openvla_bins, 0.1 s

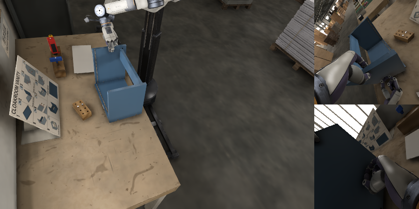R -333 -242 1361, 43 74 -52, -89 24 -39, 0, tips 17 40 105, 20 52 106, 7 46 60, -10 44 53, -23 43 49. L -307 -355 1233, -9 64 76, -49 -70 52, 10, tips 12 -33 124, 17 -57 125, 5 -58 124, -10 -43 56, -22 -41 51. Base. Camera 1888, 16 -63 -76

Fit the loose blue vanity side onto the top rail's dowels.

127 128 128 128 128 128 0 128 128 128 128 128 128 128 128 129 128 128 129 128 128 129 127 129 128 128 128 128 0 128 128 128 128 128 128 128 128 128 128 128 128 128 128 128 128 128 128
